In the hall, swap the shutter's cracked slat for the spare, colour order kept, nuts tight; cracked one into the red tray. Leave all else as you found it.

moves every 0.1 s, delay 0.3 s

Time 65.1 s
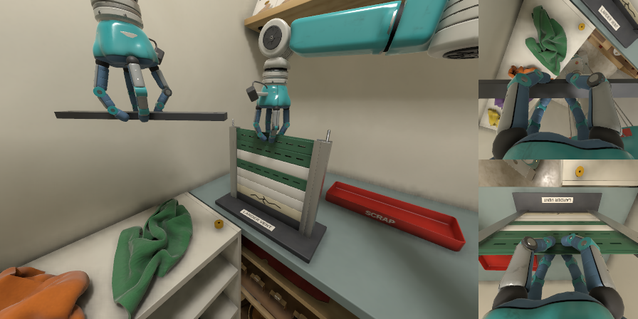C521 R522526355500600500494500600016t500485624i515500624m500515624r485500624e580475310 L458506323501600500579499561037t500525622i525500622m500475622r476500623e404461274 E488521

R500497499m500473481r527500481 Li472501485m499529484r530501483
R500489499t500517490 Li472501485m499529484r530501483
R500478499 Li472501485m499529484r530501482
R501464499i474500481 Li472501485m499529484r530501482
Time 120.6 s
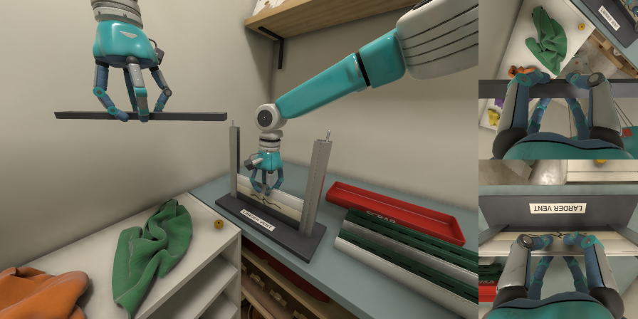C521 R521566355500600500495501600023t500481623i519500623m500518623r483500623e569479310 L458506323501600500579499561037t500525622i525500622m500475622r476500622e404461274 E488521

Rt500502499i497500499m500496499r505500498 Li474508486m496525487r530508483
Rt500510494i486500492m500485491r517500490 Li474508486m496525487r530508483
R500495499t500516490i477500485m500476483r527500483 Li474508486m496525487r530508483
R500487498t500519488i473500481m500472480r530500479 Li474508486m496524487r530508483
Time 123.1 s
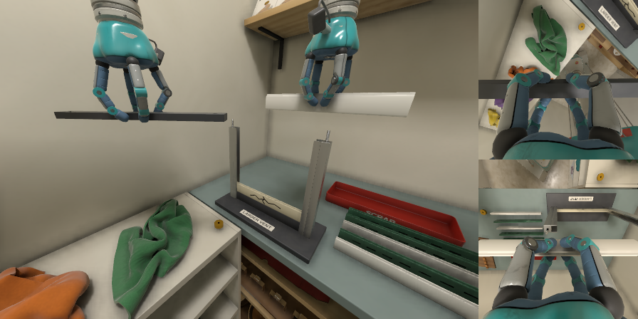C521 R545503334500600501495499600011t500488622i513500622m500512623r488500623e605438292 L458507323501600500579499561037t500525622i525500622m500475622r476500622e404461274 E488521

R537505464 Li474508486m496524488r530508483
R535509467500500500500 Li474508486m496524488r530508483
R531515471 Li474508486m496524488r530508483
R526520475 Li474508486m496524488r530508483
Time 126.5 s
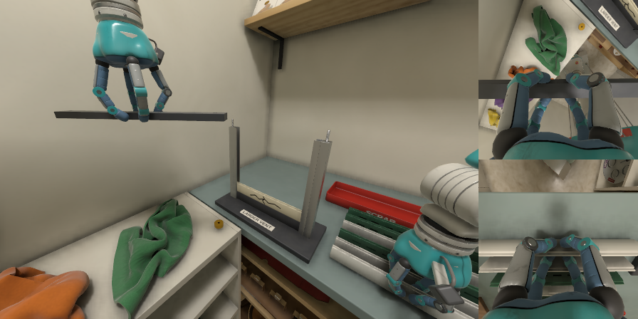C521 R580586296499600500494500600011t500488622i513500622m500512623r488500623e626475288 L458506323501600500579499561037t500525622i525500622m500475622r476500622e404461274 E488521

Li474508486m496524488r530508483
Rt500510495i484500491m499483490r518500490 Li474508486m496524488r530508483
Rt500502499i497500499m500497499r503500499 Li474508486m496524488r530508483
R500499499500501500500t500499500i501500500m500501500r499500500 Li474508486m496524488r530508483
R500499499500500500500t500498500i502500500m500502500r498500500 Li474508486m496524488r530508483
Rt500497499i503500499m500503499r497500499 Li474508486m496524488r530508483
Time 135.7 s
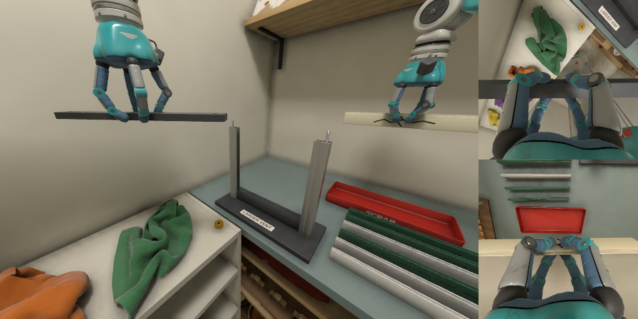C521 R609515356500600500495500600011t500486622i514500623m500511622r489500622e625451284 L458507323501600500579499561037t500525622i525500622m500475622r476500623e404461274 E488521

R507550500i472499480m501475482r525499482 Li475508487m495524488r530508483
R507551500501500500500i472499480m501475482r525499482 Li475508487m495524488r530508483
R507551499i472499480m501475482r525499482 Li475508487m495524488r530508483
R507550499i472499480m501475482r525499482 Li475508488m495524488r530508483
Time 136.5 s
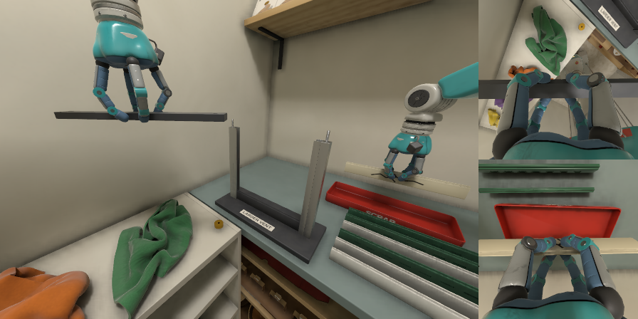C521 R619558356499600501494499600011t500486622i514500623m500511622r489500622e624471290 L458507323501600500579499561037t500525622i525500622m500475622r476500622e404461274 E488521

R502507499i472499480m502475482r525499482 Li475508487m495524488r530508483
Ri472499480m502475482r525499482 Li475508487m495524488r530508483
Ri472499480m502475482r525499482 Li475508487m495524488r530508483
Ri472499480m502475482r525499482 Li475508487m495524488r530508483
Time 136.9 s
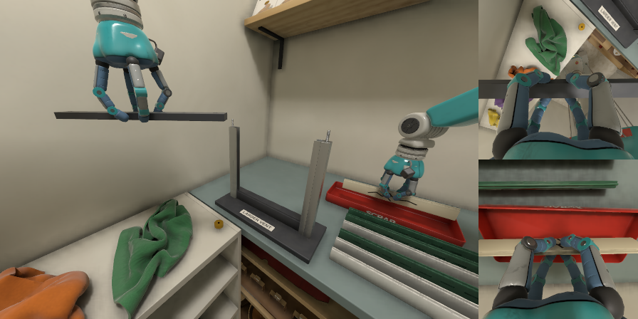C521 R620573356499600501494499600011t500486622i514500623m500511622r489500622e620481293 L458507323501600500579499561037t500525622i525500622m500475622r476500622e404461274 E488521

Ri472499480m502475482r525499482 Li475508487m495524488r530508483
Ri472499480m502475482r525499482 Li475508487m495524488r530508483
R499500498i472499480m502475482r525499482 Li475508487m495524488r530508483
R499506496500502499500i472499480m502475482r525499482 Li475508487m495524488r530508483
R499512494i472499480m502475482r525499482 Li475508487m495524488r530508483
R499516496500502500500i472499480m502475482r525499482 Li475508487m495524488r530508483
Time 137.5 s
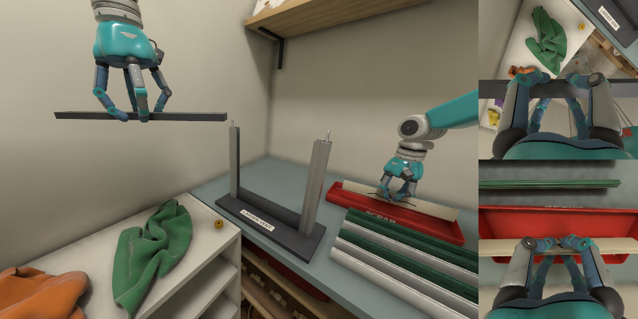C521 R620573356499600501494499600011t500486622i514500623m500511622r489500622e620481293 L458507323501600500579499561037t500525622i525500622m500475622r476500622e404461274 E488521

R499517498i472499480m502475482r525499482 Li475508487m495524488r530508483
R500517499i472499480m502475482r525499482 Li475508487m495524488r530508483
R501513499i472499480m502475482r525499482 Li475508487m495524488r530508483
R500509499i472499480m502475482r525499482 Li475508487m495524488r530508483
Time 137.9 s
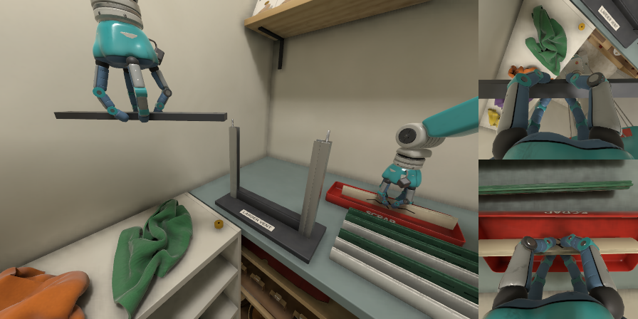C521 R620580355500600501497499600011t500486622i514500623m500511622r489500622e619484293 L458507323501600500579499561037t500525622i525500622m500475622r476500622e404461274 E488521

R500505499i472499480m502475482r525499482 Li475508487m495524488r530508483
Ri472499480m502475482r525499482 Li475508487m495524488r530508483
Ri472499480m502475481r525499482 Li475508487m495524488r530508483
Ri472499480m502475481r525499482 Li475508487m495524488r530508483
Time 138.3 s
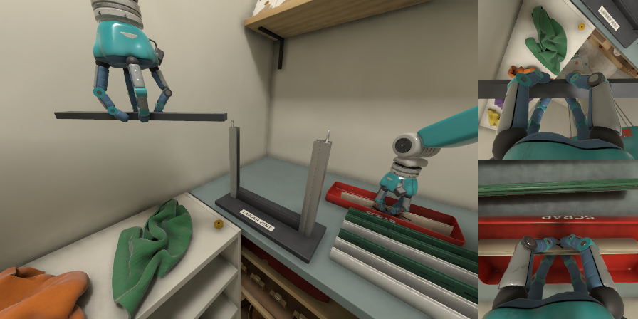C521 R620586355500600501497499600011t500486622i514500623m500511622r489500622e617490294 L458507323501600500579499561037t500525622i525500622m500475622r476500622e404461274 E488521

Ri472499480m502475481r525499482 Li475508487m495524488r530508483
Rt500511494i482499489m501484490r516499490 Li475508487m495524488r530508483
Rt500502499i497500499m500497499r503500499 Li475508487m495524488r530508483
Rt500499500i501500500m500501500r499500500 Lt499479490i475508487m495524488r530508483
Rt500498500i502500500m500503500r498500500 Lt499479490i475508487m495524488r530508483
Rt500497500i503500500m500503500r497500500 Lt499479490i475508487m495524488r530508483
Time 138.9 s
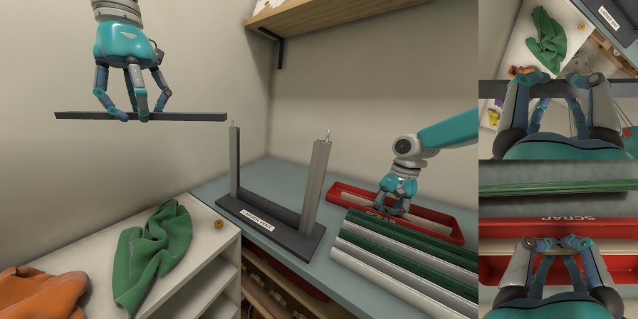C521 R620586355500600501497499600012t500486622i514500623m500511622r489500622e617490294 L458507323501600500579499561037t500525622i525500622m500475622r476500622e404461274 E488521

Rt500495500i505500500m500506500r493500500 Lt499479490i475508487m495524488r530508483
R500496499t500494500i505500500m500507500r492500500 Lt499479490i475508487m495524488r530508483
R500489499r493500500 Lt499479490i475508487m495524488r530508483
R500480499t500499500r496500500 Lt499479490i475508487m495524488r530508483
R500474499r499500500 Lt499479490i475508487m495524488r530508483
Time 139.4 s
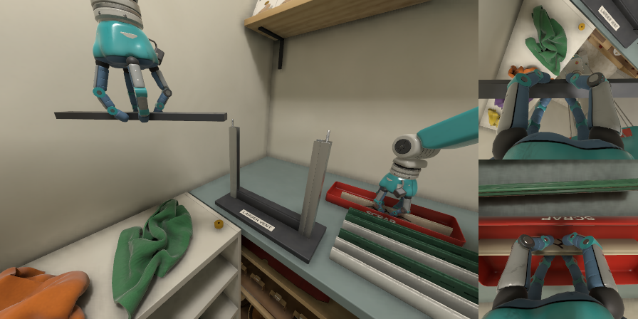C521 R620585354500600501497499600024t500480623i519500623m500517623r483500623e617489294 L458507323501600500579499561037t500525622i525500622m500475622r476500622e404461274 E488521

R502470497e509474495 Lt499479490i475508487m495524488r530508483
R506468490 Lt499479490i475508487m495524488r530508483
R513472480500501500500i499500500 Lt499479490i475508487m495524488r530508483
R523484468500502500500 Lt499479490i475508487m495524488r530508483
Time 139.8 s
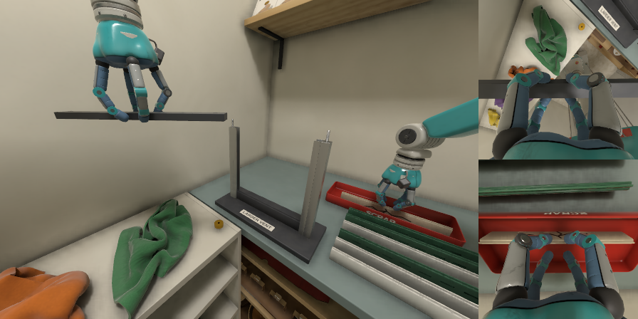C521 R620577354500600501497499600029t500479623i521500623m500521623r479500623e620484293 L458507323501600500579499561037t500525622i525500622m500475622r476500622e404461274 E488521

R530495459500503500500 Lt499479490i475508487m495524488r530508483
R533499456500503500500 Lt499479490i475508487m495524488r530508483
R533498456500503500500 Lt499479490i475508487m495524488r530508483
R532498456500503500500 Li475508487m495524488r530508483
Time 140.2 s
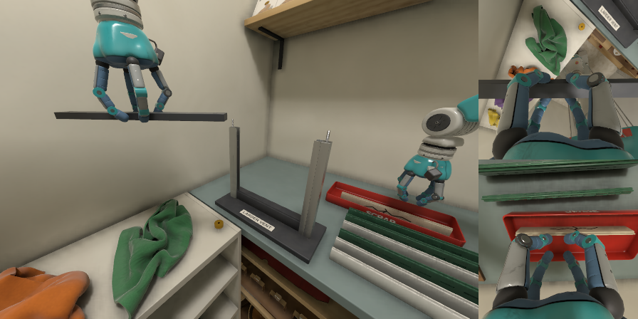C521 R628568344500600501499499600028t500479623i521500623m500521623r479500623e628473286 L458507323501600500579499561037t500525622i525500622m500475622r476500622e404461274 E488521

R532499456500502500500 Li475508487m495524488r530508483
R532499457500502500500 Li475508487m495524488r530508483
R532498457499503500500 Li475508487m495524488r530508483
R532498456499503500500 Li475508487m495524488r530508483
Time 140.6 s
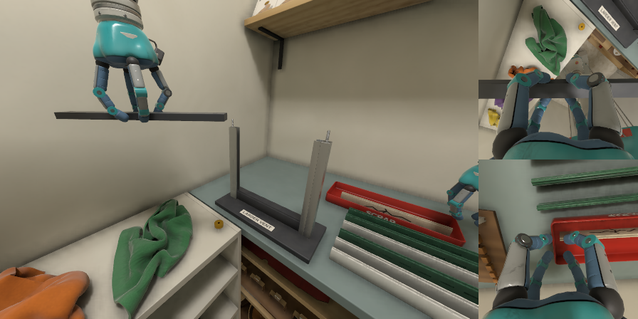C521 R642568325500600501504499600028t500479623i520500623m500521623r479500623e639467271 L458507323501600500579499561037t500525622i525500622m500475622r476500622e404461274 E488521

R532498457500503500500 Li475508487m495524488r530508483
R533499457500503500500 Li475508487m495524488r530508483
R533499457500503500500 Li475508487m495524488r530508483
R532498457500503500500 Li475508487m495524488r530508483
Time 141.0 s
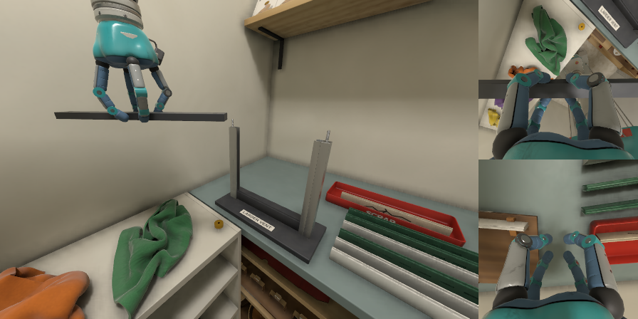C521 R658568304500600500508499600028t500479623i520500623m500521623r479500623e645461254 L458507323501600500579499561037t500525622i525500622m500475622r476500622e404461274 E488521

R532498457 Li475508487m495524488r530508483
R533499457500502500500 Li475508487m495524488r530508483
R531501459500503500500 Li475508487m495524488r530508483
R527505464500503500500 Li475508487m495524488r530508483
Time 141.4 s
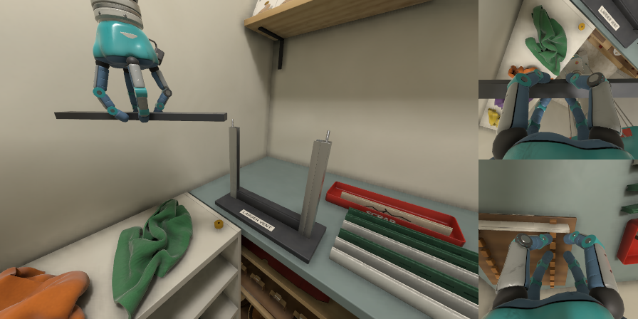C521 R671568287500600500512500599028t500479623i520500623m500521623r479500623e646458248 L458507323501600500579499561037t500525622i525500622m500475622r476500622e404461274 E488521

R520509474 Li475508487m495524488r530508483
R511513486 Li475508487m495524488r530508483
R504513494500500499500 Li475508487m495524488r530508483
R501507498 Li475508487m495524488r530508483
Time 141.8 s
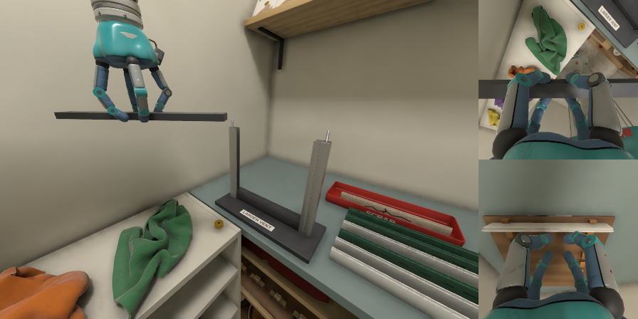C521 R683570271500600500516500599028t500479623i520500623m500521623r479500623e647457245 L458507323501600500579499561037t500525622i525500622m500475622r476500622e404461275 E488521

Li475508487m495524488r530508483
Li475508487m495524488r530508483
Li475508487m495524488r530508483
Li475508487m495524488r530508483
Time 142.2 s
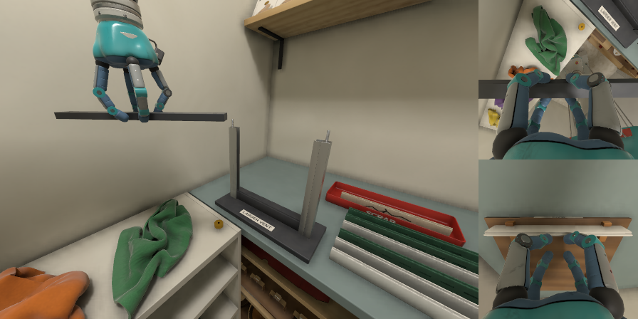C521 R685574268501600500516500599028t500479623i520500623m500521623r479500623e647461247 L458507323501600500579499561037t500525622i525500622m500475622r476500622e404461275 E488521

Li475508487m495524488r530508483
Li475508487m495524488r530508483
Li475508487m495524488r530508483
R498504498 Li475508487m495524488r530508483
R497509497 Li475508487m495524488r530508483
R497513496 Li475508487m495524488r530508483
R498514497t500501500i498500500m500499500r502500500 Li475508487m495524488r530508483
R498514499t500504500i495500500m500496500r504500500 Li475508487m495524488r530508483
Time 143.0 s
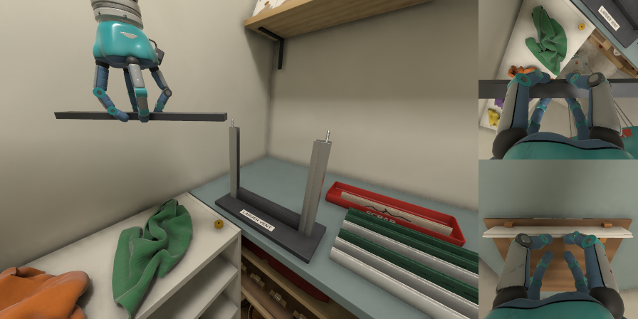C521 R685576268501600500516500599028t500479623i520500623m500521623r479500623e647461247 L458507323501600500579499561037t500525622i525500622m500475622r476500622e404461274 E488521

R500512499 Li475508487m495524488r530508483
R500507500t500504500i495500500m500496500r504500500 Li475508487m495524488r530508483
R501502500t500504501i495500500m500496501r504500501 Li475508487m495524488r530508483
Rt500504501i495500500m500496501r504500501 Li475508487m495524488r530508483
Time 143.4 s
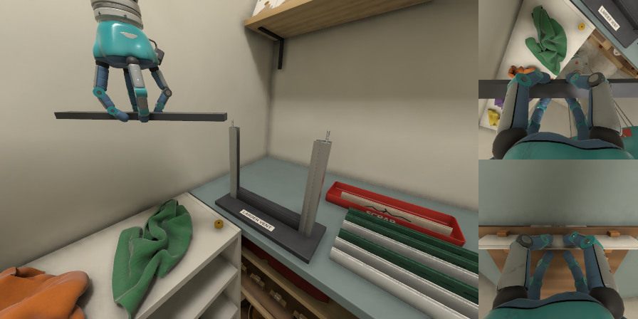C521 R683583267500600500516500599023t500482623i517500623m500518623r482500623e648467249 L458507323501600500579499561037t500525622i525500622m500475622r476500622e404461274 E488521

R500499499t500504500i500500499m500495500r505500500 Li475508487m495524488r530508483
Rt500502499i496500498m500497498r504500498 Li475508487m495524488r530508483
Rt500509495i485500492m500486492r515500492 Li475508487m495524488r530508483
Rt500516490i475500485m500477485r524500485 Li475508487m495524488r530508483
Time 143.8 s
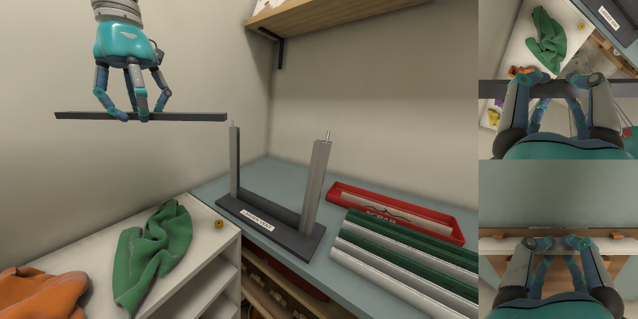C521 R684584267501600500516500599017t500485624i514500624m500516624r485500624e648468249 L458507323501600500579499561037t500525622i525500622m500475622r476500622e404461274 E488521

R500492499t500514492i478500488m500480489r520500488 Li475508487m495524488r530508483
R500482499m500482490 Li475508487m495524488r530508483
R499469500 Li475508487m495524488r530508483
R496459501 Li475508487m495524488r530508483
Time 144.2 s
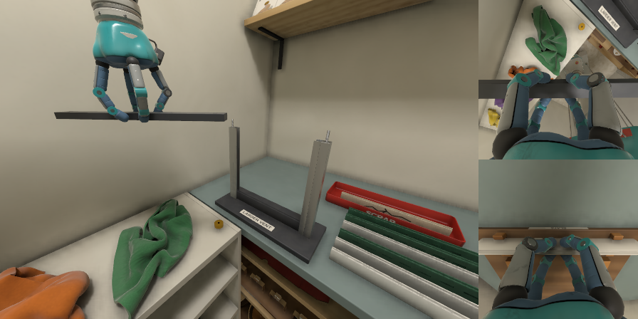C521 R684584267500600500516500599012t500487622i513500623m500513622r487500623e648468249 L458507323501600500579499561037t500525622i525500622m500475622r476500622e404461274 E488521

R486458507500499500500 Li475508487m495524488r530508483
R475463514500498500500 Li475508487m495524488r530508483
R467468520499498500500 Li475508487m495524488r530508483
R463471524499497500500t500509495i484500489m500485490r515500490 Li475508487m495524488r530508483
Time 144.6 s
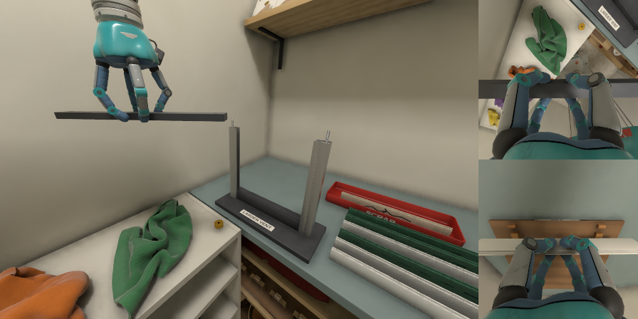C521 R682570268501600500516500599012t500487622i512500623m500513622r487500623e647458244 L458507323501600500579500561037t500525622i525500622m500475622r476500622e404461274 E488521

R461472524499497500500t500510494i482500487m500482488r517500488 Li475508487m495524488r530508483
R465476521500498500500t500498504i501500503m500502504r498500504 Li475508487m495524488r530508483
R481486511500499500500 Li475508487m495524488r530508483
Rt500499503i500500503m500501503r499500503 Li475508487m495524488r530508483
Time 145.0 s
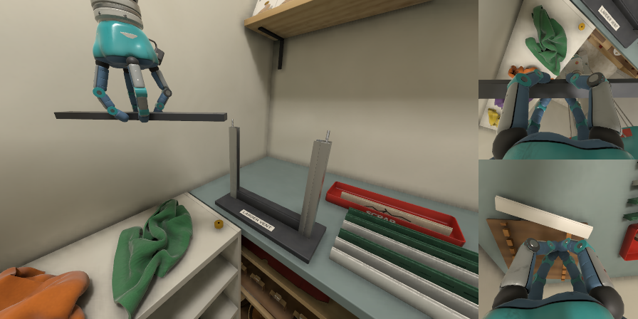C521 R668556277501600500512500599000t500493619i506500620m500507619r494500619e644446239 L458507323501600500579500561037t500525622i525500622m500475622r476500622e404461274 E488521

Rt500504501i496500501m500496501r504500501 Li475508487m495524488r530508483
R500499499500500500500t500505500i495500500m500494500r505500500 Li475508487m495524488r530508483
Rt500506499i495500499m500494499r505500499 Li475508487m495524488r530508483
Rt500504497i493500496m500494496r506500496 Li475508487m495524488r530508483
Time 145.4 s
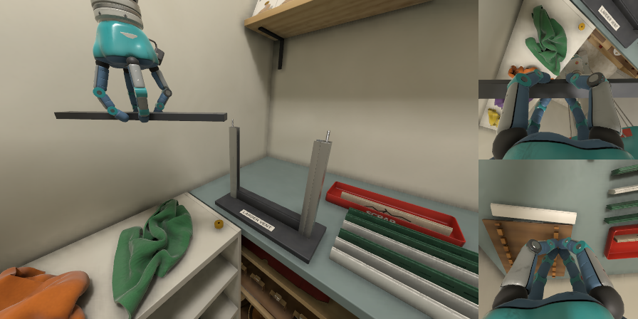C521 R661551282501600499511501599004t500491624i508500624m500509624r492500624e642442237 L458507323501600500579500561037t500525622i525500622m500475622r476500622e404461274 E488521

R501500498t500494499i503500498m500504498r496500499 Li475508487m495524488r530508483
R502502497t500477500i522500500m500522500r478500500 Li475508487m495524488r530508483
R502504496t500471500i534500499m500533500r466500500 Li475508487m495524488r530508483
R502506495t500471499i532500499m500531499r468500499 Li475508487m495524488r530508483
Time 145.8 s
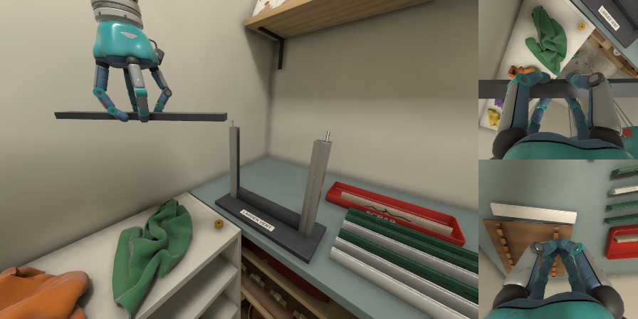C521 R661551282502600499511501599003t500492624i507500624m500508624r493500624e642442237 L458507323501600500579499561037t500525622i525500622m500475622r476500622e404461274 E488521

R503507493500501500500m500520499r479500499 Li475508487m495524488r530508483
R504508492 Li475508487m495524488r530508483
R505510491 Li475508487m495524488r530508483
R505512490501501500500i502500500 Li475508487m495524488r530508483
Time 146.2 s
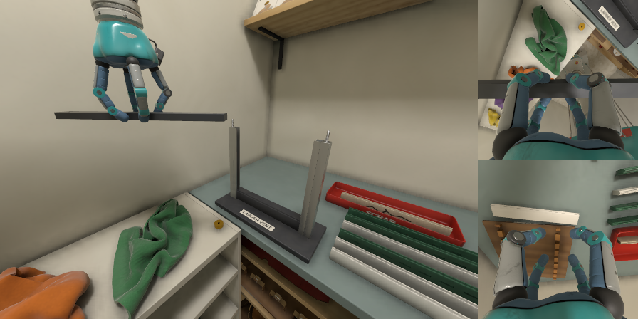C521 R661554280501600499511501599065t500460623i538500623m500539624r461500624e642443238 L458507323501600500579499561037t500525622i525500622m500475622r476500622e404461274 E488521

R505514489 Li475508487m495524488r530508483
R506515488500501501500 Li475508487m495524488r530508483
R506515488500501501500 Li475508487m495524488r530508483
R506515488500501500500 Li475508487m495524488r530508483
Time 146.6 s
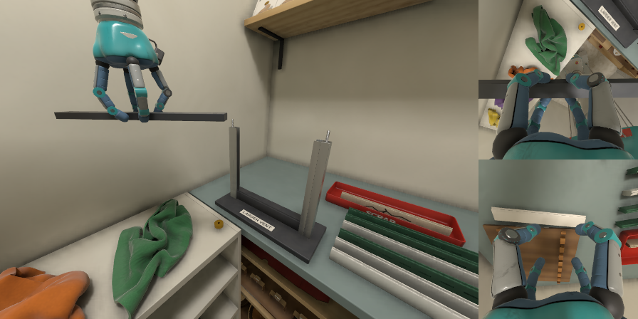C521 R663559276501600500513500599071t500457623i542500623m500542623r458500623e643444238 L458507323501600500579499561037t500525622i525500622m500475622r476500622e404461274 E488521

R506515488500501500500 Li475508487m495524488r530508483
R506515488 Li476508487m495524488r530508483
R506515489500501500500 Li476508487m495524488r530508483
R505515489500502500500 Li475508487m495524488r530508483
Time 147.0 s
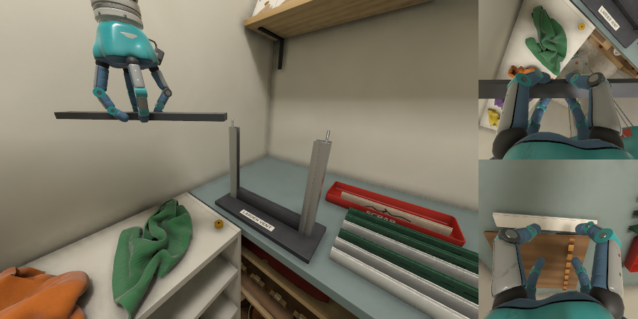C521 R666566271501600500514500599071t500457623i542500623m500542623r458500623e645448240 L458507323501600500579499561037t500525622i525500622m500475622r476500622e404461274 E488521

R504514491 Li476508487m495524488r530508483
R504514493501501500500 Li476508487m495524488r530508483
R503513494501502500500 Li476508487m495524488r530508483
R501511496500503500500 Li476508487m495524488r530508483
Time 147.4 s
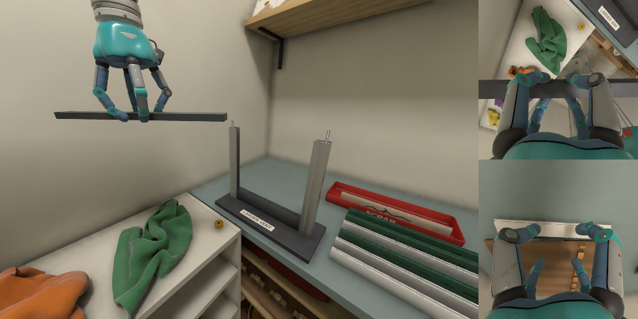C521 R668574266500600500516500599071t500457623i542500623m500542623r458500623e646454243 L458507323501600500579499561037t500525622i525500622m500475622r476500622e404461274 E488521

R501509498500503500500 Li476508487m495524488r530508483
R500508499500502500500 Li476508487m495524488r530508483
R501505499500502500500 Li476508487m495524488r530508483
R501503499 Li476508487m495524488r530508483
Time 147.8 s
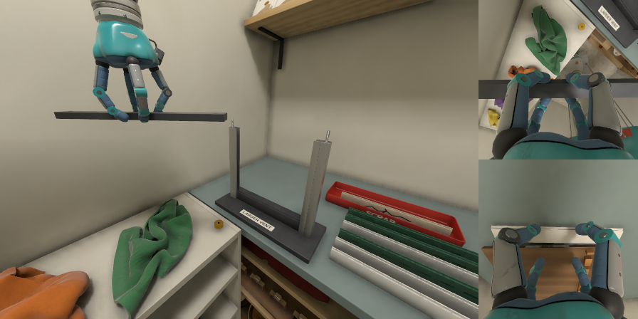C521 R669579265500600500519500598071t500457623i542500623m500542623r458500623e647457244 L458507323501600500579499561037t500525622i525500622m500475622r476500622e404461274 E488521

R500501499 Li476508487m495524488r530508483
Li476508487m495524488r530508483
Li476508488m495524488r530508483
R500499500 Li476508488m495524488r530508483
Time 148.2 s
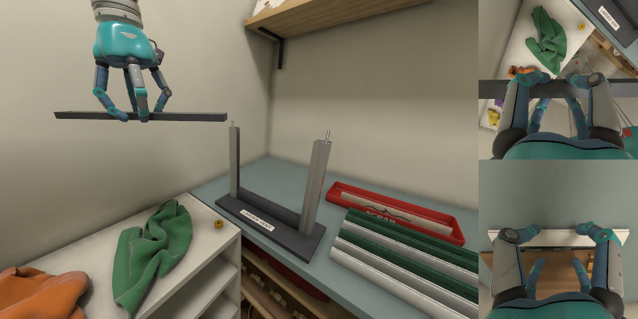C521 R669581264500600500521500598071t500457623i542500623m500542623r458500623e648460245 L458507323501600500579499561037t500525622i525500622m500475622r476500622e404461274 E488521

Li476508487m495524488r530508483
Li476508487m495524488r530508483
R500500499 Li476508488m495524488r530508483
R499505499 Li476508488m495524488r530508483
R499509499 Li476508488m495524488r530508483
R499510499 Li476508488m495524488r530508483
R499508499 Li476508488m495524488r530508483
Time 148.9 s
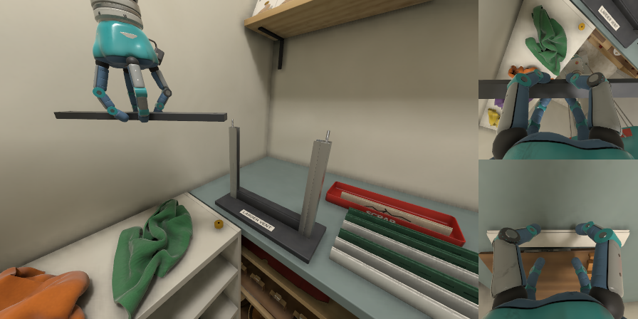C521 R669582264500600500521500598071t500457623i542500623m500542623r458500623e648460245 L458507323501600500579499561037t500525622i525500622m500475622r476500622e404461274 E488521

R500507500 Li476508488m495524488r530508483
R500506500 Li476508488m495524488r530508483
R497504498 Lt499479489i476508488m495524488r530508483
R493501495 Lt499479489i476508488m495524488r530508483
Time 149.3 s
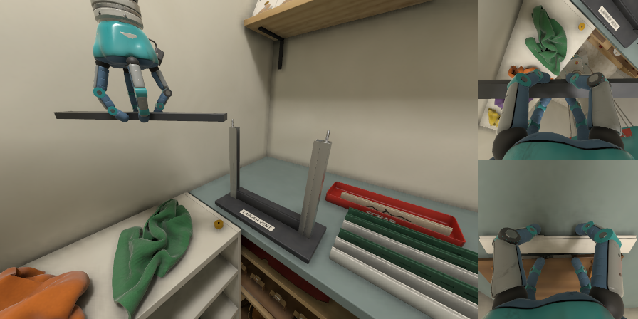C521 R668586264500600500521500598071t500457623i542500623m500542623r458500623e648464247 L458507323501600500579499561037t500525622i525500622m500475622r476500622e404461274 E488521

R491499494 Li476508488m495524488r530508483
R493499495 Lt499479490i476508488m495524488r530508483
R499499498 Lt499479490i476508488m495524488r530508483
R504499501 Lt499479490i476508488m495524488r530508483
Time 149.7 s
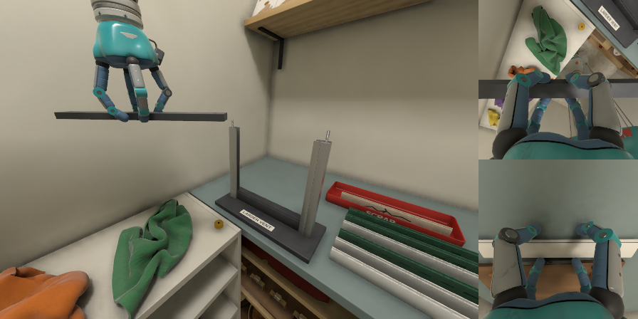C521 R666588263500600500521500598071t500457623i542500623m500542623r458500623e648465247 L458507323501600500579499561037t500525622i525500622m500475622r476500622e404461274 E488521

Lt499479490i476508488m495524488r530508483
R501499500 Lt499479490i476508488m495524488r530508483
Lt499479490i476508488m495524488r530508483
Lt499479490i476508488m495524488r530508483
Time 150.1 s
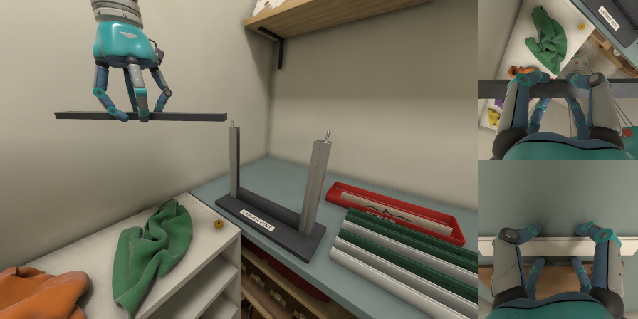C521 R666588263500600500521500598071t500457623i542500623m500542623r458500623e648465247 L458507323501600500579499561037t500525622i525500622m500475622r476500622e404461274 E488521

Lt499479490i476508488m495524488r530508483
Lt499479490i476508488m494524488r530508483
Lt499479490i476508488m494524488r530508483
R501501500 Lt499479490i476508488m494524488r530508483
R501503500t500504500i496500500m500496500r504500500 Lt499479490i476508488m494524488r530508483
R501503501t500505500i495500500m500495500r505500500 Lt499479490i476508488m494524488r530508483
R502503501t500505500m500495500r505500500 Lt499479490i476508488m494524488r530508483
Rt500505500i495500500m500495500r505500500 Lt499479490i476508488m494524488r530508483
